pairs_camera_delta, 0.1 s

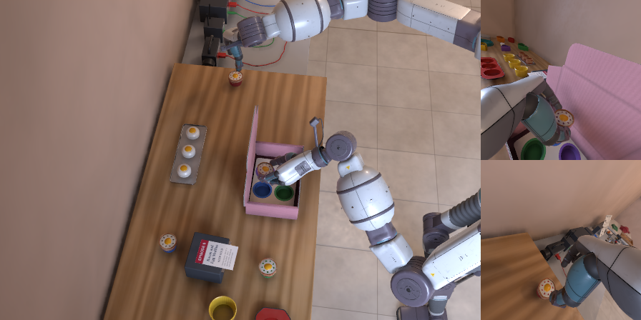R -22 -370 1997, 2 56 83, -37 -77 52, 41, tips 22 16 154, 21 100 155, 9 54 93. L 87 32 1712, -56 5 82, 59 -67 45, 27, tips 22 -24 153, 22 -89 154, 8 -55 81. Base. Camera 1582, -1 -55 -83

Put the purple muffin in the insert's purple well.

R: position x=+0 y=+0 z=+0 grip=+1 thumb thumb_x=+1 thumb_y=+0 thumb_z=+0 index index_x=+0 index_y=+0 index_z=+0 middle middle_x=+0 middle_y=+0 middle_z=-1 | L: position x=+5 y=-38 z=+28 rotation rx=-0.1 ry=-2.0 rz=-3.0 grip=-14 thumb thumb_x=+1 thumb_y=-4 thumb_z=+0 index index_x=+1 index_y=+4 index_z=+0 middle middle_x=+0 middle_y=+0 middle_z=+0 | base forward=+0 left=+0 turn_left=+0.0
